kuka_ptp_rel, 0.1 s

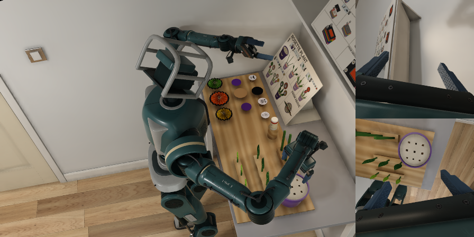R joints 103 56 -95 102 104 -92 24, 449 -257 302, -5 10 -99, 36 -92 -11, 110. L joints 42 82 -30 130 2 2 -25, 455 192 527, 66 -72 21, 45 16 -88, 110. Torso joints 469. Base. Camera 5 -1004 1609, 2 65 -76, 98 -15 -10

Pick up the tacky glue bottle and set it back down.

R: PTP_REL {A1 -0.19, A2 0.05, A3 -0.10, A4 0.09, A5 -0.16, A6 0.23, A7 -0.01}
L: PTP_REL {A1 3.73, A2 -2.44, A3 -4.62, A4 -0.30, A5 2.69, A6 -5.53, A7 9.30}
SET_torso({t1 1.9})
